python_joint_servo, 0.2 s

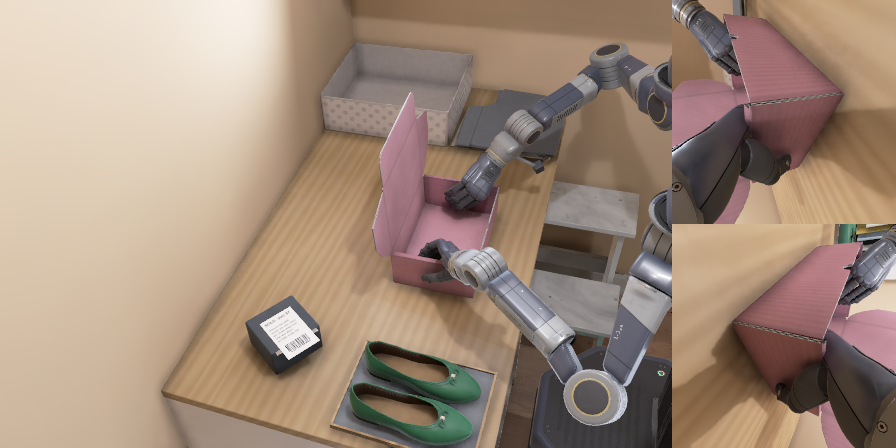R joints 58 74 -105 105 57 -34 -50, 523 -144 837, 69 -14 -71, 1 98 -17, 13, tips 9 32 122, 21 59 123, 4 61 123, -13 63 121, -28 65 109. L joints 62 51 -88 103 60 -48 -73, 532 134 844, 70 5 -71, 0 100 7, 4, tips 10 -39 122, 21 -58 123, 4 -58 123, -12 -60 122, -27 -62 109. Torso joints 516. Base. Camera 288 1150 2009, 30 -66 -69, -94 -33 -9
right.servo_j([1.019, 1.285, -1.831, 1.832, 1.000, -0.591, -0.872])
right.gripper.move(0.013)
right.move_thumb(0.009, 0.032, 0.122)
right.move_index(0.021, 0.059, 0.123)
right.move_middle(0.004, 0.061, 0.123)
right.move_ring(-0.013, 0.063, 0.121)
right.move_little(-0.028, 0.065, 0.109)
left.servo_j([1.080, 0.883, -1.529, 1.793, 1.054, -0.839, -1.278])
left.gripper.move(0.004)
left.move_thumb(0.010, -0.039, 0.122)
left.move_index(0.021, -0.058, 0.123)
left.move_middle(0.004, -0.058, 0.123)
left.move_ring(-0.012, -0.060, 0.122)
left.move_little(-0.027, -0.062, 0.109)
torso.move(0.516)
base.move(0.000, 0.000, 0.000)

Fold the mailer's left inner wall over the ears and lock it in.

right.servo_j([1.030, 1.261, -1.840, 1.836, 0.947, -0.582, -0.864])
right.gripper.move(0.012)
right.move_thumb(0.008, 0.033, 0.121)
right.move_index(0.021, 0.060, 0.123)
right.move_middle(0.004, 0.061, 0.122)
left.servo_j([1.108, 0.844, -1.576, 1.765, 1.054, -0.800, -1.349])
left.gripper.move(0.001)
left.move_thumb(0.018, -0.065, 0.111)
left.move_index(0.021, -0.048, 0.120)
left.move_middle(0.004, -0.053, 0.122)
left.move_ring(-0.012, -0.058, 0.122)
left.move_little(-0.027, -0.060, 0.109)
torso.move(0.514)
